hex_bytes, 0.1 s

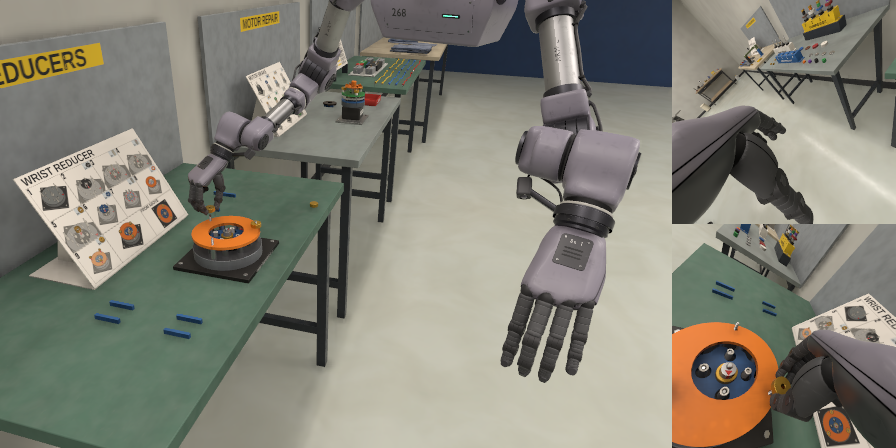R -325 573 1186, 0 100 0, -71 0 -70, 20, tips 15 28 124, 22 63 125, 5 64 125, -12 43 56, -28 40 51. L 251 392 474, 0 100 0, 57 0 82, 96, tips 15 12 123, 26 -105 124, 5 -106 125, -16 -106 122, -40 -102 103. Base. Camera 692, 1 46 89, 100 -3 0

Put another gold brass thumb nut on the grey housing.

7FD805815800800800F05800800800800800800800800800800800800800800800800800800800800800000800800800800800800800800800800800800800800800800800800
